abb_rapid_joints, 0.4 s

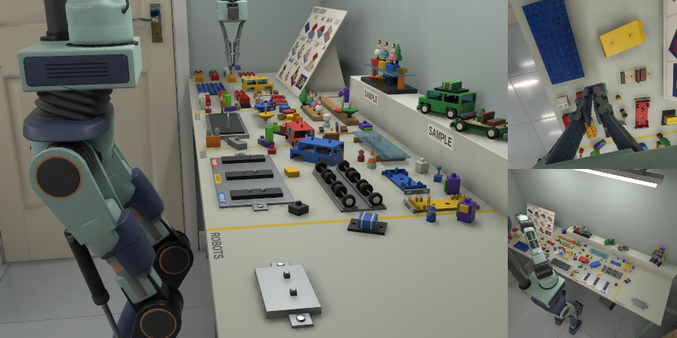R joints -55 62 11 54 -11 65 -27, 365 573 118, 0 0 -100, 100 3 0, 6. Torso joints 403. Base. Camera 181 -1241 349, 13 94 -32, 99 -14 -1
MoveAbsJ [-54.7,62.1,11.2,53.9,-11.0,64.9,-27.2], vmax, fine, tool0;
g_MoveTo 5.8;
Set_torso [402.8];
Set_base [0.0,0.0,0.0];

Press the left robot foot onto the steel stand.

MoveAbsJ [-54.6,61.9,11.2,54.2,-11.0,64.7,-27.2], vmax, fine, tool0;
g_MoveTo 0.0;
Set_base [-0.9,-46.6,0.0];
